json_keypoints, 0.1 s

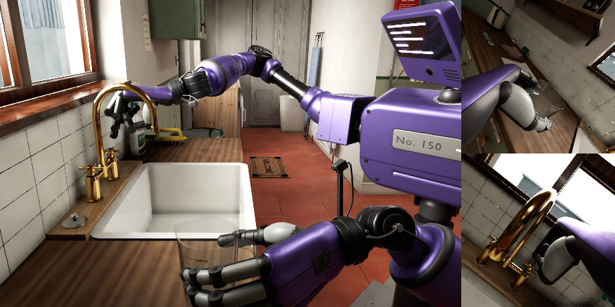R 805 -836 1089, 47 -32 -82, 68 -46 57, 0, tips 37 77 140, 30 84 218, 10 76 130, -17 70 116, -39 68 104. L 962 -162 988, 33 -90 -29, -94 -35 0, 110, tips 26 -13 218, 36 -150 220, 7 -149 219, -21 -146 213, -48 -154 191. Camera 1335 261 1383, -67 -67 -31, -71 71 0
{"right": {"points": [748.5, -797.6, 1187.1, 798.6, -831.8, 1083.2, 812.1, -841.1, 1094.6], "thumb": [37.1, 77.1, 140.4], "index": [30.1, 83.8, 218.0], "middle": [10.3, 76.3, 129.9], "ring": [-17.4, 70.3, 115.5], "little": [-38.6, 67.9, 104.2]}, "left": {"points": [922.2, -54.2, 1023.3, 901.2, -184.3, 988.2, 1022.8, -139.4, 988.2], "thumb": [26.3, -13.5, 217.8], "index": [36.3, -149.5, 219.6], "middle": [7.3, -149.1, 219.3], "ring": [-21.4, -146.0, 212.5], "little": [-48.0, -153.6, 191.1]}}

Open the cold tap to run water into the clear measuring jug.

{"right": {"points": [751.2, -797.5, 1179.0, 802.3, -832.3, 1075.7, 815.7, -841.5, 1087.3], "thumb": [37.1, 77.2, 140.2], "index": [30.1, 83.8, 218.2], "middle": [10.3, 76.3, 129.8], "ring": [-17.4, 70.3, 116.1], "little": [-38.5, 67.9, 104.1]}, "left": {"points": [922.5, -53.9, 1022.8, 902.7, -183.4, 987.9, 1021.5, -139.8, 987.8], "thumb": [26.3, -14.9, 217.8], "index": [36.4, -146.8, 219.6], "middle": [7.3, -150.7, 219.3], "ring": [-21.4, -141.0, 212.5], "little": [-47.9, -157.0, 191.1]}}
